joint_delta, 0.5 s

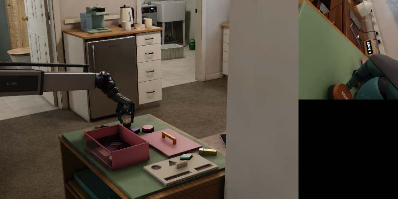R joints -16 77 314 -47 -79 63, 831 83 845, -26 -32 -91, 71 -70 5, 16, tips 15 20 122, 15 69 123, 6 34 79, -8 30 71, -16 30 62. Torso joints 704. Base. Camera -358 -1411 1554, 63 71 -30, 74 -67 -3

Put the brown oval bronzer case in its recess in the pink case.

R533555424505529394485t501512497i502488498m501498492r500498494l500501496 B500500500
